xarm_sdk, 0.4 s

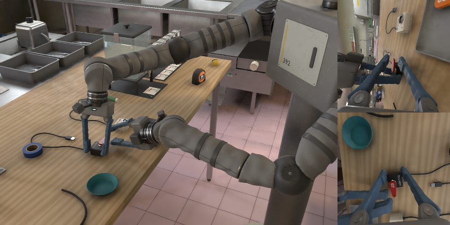R 742 -129 28, 18 23 -96, 81 -58 2, 43. L 677 -160 46, 59 -71 -37, -24 29 -93, 28. Camera 808 734 663, -30 -80 -51, -94 35 -1
right.set_servo_cartesian([742.4, -129.0, 27.9, 179.0, -16.9, 54.5])
right.set_gripper_position(296)
left.set_servo_cartesian([677.0, -159.5, 45.6, -111.9, 0.0, -140.1])
left.set_gripper_position(194)

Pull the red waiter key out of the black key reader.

right.set_servo_cartesian([742.3, -129.1, 26.0, 178.9, -16.9, 54.5])
right.set_gripper_position(226)
left.set_servo_cartesian([694.3, -171.3, 36.3, -111.9, 0.0, -139.6])
left.set_gripper_position(152)
